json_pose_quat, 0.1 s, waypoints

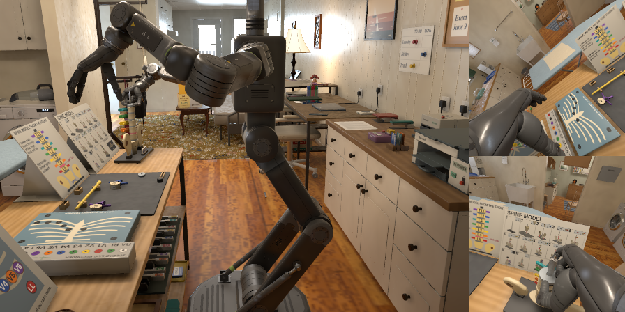R 533 -514 1018, 6 47 -88, 99 -11 1, 14, tips 17 26 106, 17 67 108, 7 45 64, -10 43 57, -22 41 52. L 418 346 1170, -1 4 -100, -100 0 1, 96, tips 15 12 123, 21 -106 124, 4 -106 125, -13 -107 122, -28 -104 102. Base. Camera 89 1409 1297, -3 -96 -27, -100 4 -2
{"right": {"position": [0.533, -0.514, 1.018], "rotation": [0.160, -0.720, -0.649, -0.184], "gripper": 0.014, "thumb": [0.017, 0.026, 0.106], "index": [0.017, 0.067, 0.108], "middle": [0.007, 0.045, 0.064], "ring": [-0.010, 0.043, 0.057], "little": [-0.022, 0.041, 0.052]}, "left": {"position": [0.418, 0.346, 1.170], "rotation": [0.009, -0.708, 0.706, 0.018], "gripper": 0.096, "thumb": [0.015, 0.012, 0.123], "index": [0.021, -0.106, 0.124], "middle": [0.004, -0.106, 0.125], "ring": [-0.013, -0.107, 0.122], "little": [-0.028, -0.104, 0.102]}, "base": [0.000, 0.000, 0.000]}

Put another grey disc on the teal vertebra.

{"right": {"position": [0.533, -0.514, 1.016], "rotation": [0.162, -0.717, -0.653, -0.181], "gripper": 0.000, "thumb": [0.017, 0.030, 0.104], "index": [0.018, 0.061, 0.105], "little": [-0.022, 0.041, 0.051]}, "left": {"rotation": [0.010, -0.708, 0.706, 0.019]}}
